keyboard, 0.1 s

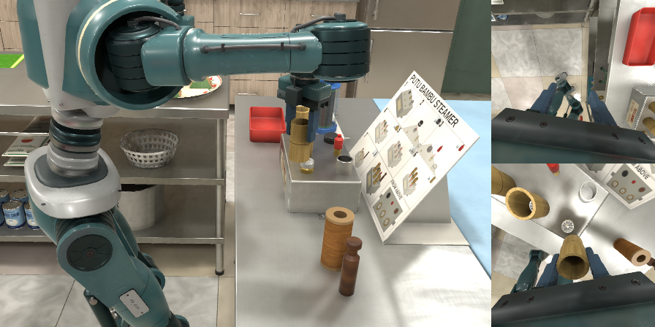R 137 471 1046, 1 100 -1, 72 -1 -69, 47. L -188 420 1409, 0 100 0, 97 0 -24, 61. Base. Camera 676, 1 47 88, 100 -3 0

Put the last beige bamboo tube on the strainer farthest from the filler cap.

R> x14
